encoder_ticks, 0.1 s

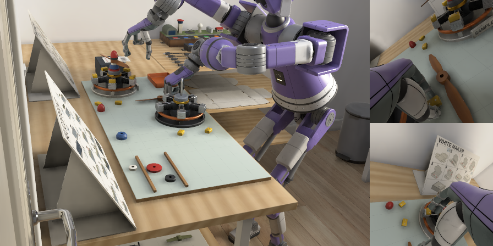R joints 159 34 -116 93 84 -98 111, 582 -219 215, 0 0 -100, 50 -87 0, 66, tips 15 6 125, 23 88 126, 6 87 125, -10 40 66. L joints 124 -1 -100 103 50 -80 94, 447 -172 27, 0 -1 -100, -95 31 0, 9, tips 14 -29 125, 15 -63 126, 6 -43 74, -10 -40 66. Torso joints 312. Base. Camera 1420 1081 675, -58 -70 -43, -79 62 6
3857,2433,725,3110,3002,937,3307,66,15,6,125,23,88,126,6,87,125,-10,40,66,3461,2035,906,3223,2621,1142,3117,9,14,-29,125,15,-63,126,6,-43,74,-10,-40,66,312,0,0,2048

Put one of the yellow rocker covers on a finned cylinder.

3856,2433,725,3108,3001,937,3306,67,15,5,125,23,88,126,6,87,125,-10,40,66,3459,2033,903,3221,2617,1143,3118,0,15,-37,124,16,-57,126,6,-43,75,-10,-40,66,312,0,0,2048
